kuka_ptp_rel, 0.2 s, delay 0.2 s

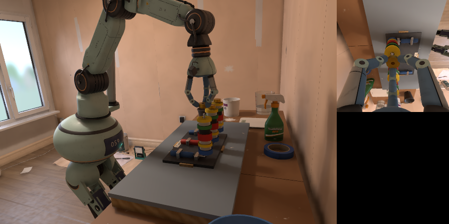R joints 12 26 81 2 65 -161, 529 -112 1032, 0 1 -100, -85 53 1, 25, tips 0 -21 146, 18 10 146, -17 9 146. Torso joints 263. Base. Camera 713 -817 1196, -39 88 -25, 92 38 -8

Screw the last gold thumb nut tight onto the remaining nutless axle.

GRIP(10.6)
